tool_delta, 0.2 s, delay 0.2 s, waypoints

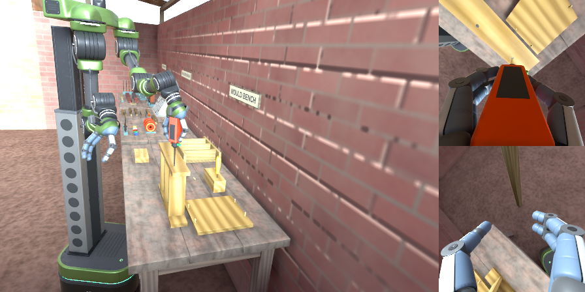R -413 387 935, -17 80 -58, -90 11 42, 70, tips 0 -44 146, 12 42 147, -12 43 147. L -158 349 1121, -1 100 0, 84 1 -54, 35, tips 0 27 144, 12 -26 145, -12 -25 146. Base. Camera 745, 3 31 95, 100 -8 0

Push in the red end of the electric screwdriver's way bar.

R499500500500500500501t500500500i500500500m500500500 L500499495502501501485t500467485i500525492m500526491 B500500500
